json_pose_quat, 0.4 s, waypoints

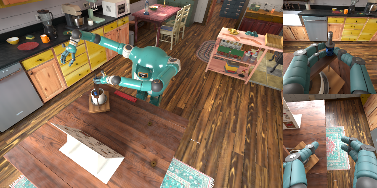R 537 -463 1250, 66 -1 -75, -1 -100 0, 57, tips 0 -38 146, 12 36 147, -12 37 147. L 436 -273 1112, -3 -94 -34, -100 4 -1, 16, tips 0 17 146, 12 -17 146, -12 -15 146. Base. Camera 1152 555 1898, -65 -36 -67, -51 86 3
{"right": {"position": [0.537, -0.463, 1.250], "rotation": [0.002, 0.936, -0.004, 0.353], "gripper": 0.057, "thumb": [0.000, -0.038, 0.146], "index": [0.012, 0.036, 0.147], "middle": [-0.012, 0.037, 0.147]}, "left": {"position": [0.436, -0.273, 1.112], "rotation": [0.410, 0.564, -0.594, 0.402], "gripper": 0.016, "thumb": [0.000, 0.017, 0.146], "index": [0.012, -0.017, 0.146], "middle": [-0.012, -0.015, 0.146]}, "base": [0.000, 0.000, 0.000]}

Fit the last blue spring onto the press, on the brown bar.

{"right": {"position": [0.537, -0.463, 1.251], "gripper": 0.063, "thumb": [0.000, -0.041, 0.146], "index": [0.012, 0.040, 0.147], "middle": [-0.012, 0.040, 0.147]}, "left": {"gripper": 0.032, "thumb": [0.000, 0.026, 0.145], "index": [0.012, -0.027, 0.146], "middle": [-0.012, -0.026, 0.146]}}
